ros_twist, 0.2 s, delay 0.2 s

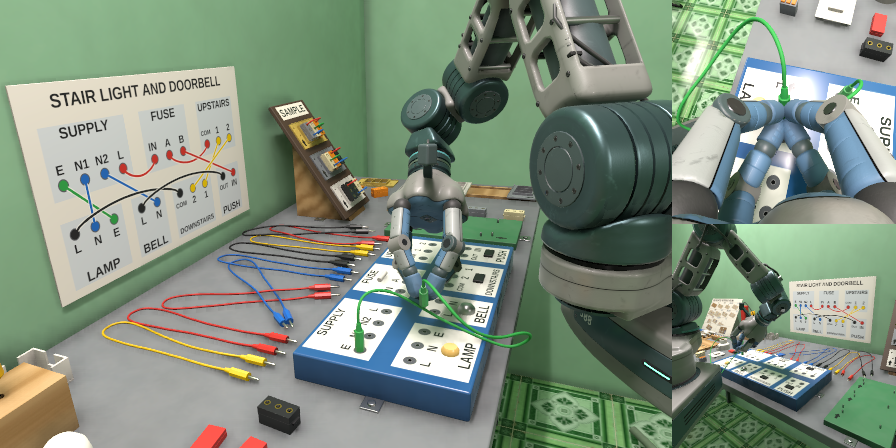R 349 -95 108, 27 67 -69, 47 -72 -51, 2, tips 0 -12 158, 13 0 159, 0 8 157, -9 0 157. Base. Camera 551 449 396, -16 -93 -33, -98 18 -5

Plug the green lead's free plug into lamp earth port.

twist: {linear: {x: -0.001, y: 0.000, z: -0.013}, angular: {x: 0.00, y: 0.00, z: 0.00}}
gripper: {position: 0.000}
thumb: {thumb_x: 0.000, thumb_y: 0.000, thumb_z: 0.000}
index: {index_x: 0.000, index_y: 0.000, index_z: 0.000}
middle: {middle_x: 0.000, middle_y: 0.000, middle_z: 0.000}
ring: {ring_x: 0.000, ring_y: 0.000, ring_z: 0.000}
cmd_vel: {linear: {x: 0.000, y: 0.000}, angular: {z: 0.00}}
